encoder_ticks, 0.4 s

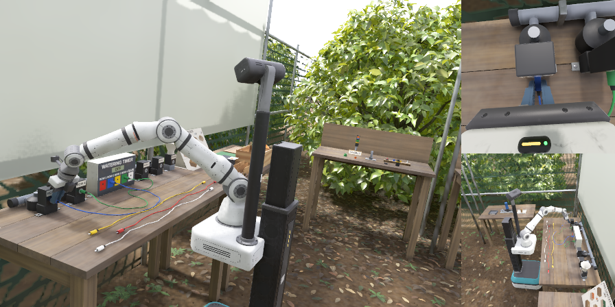R joints -42 48 68 -23 46 51, 658 456 68, 44 2 -90, 7 -100 1, 12. Torso joints 438. Base. Camera -535 1355 620, 42 -88 -21, -89 -45 11
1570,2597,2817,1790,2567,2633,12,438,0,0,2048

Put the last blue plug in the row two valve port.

1570,2594,2824,1786,2561,2637,30,437,0,0,2048
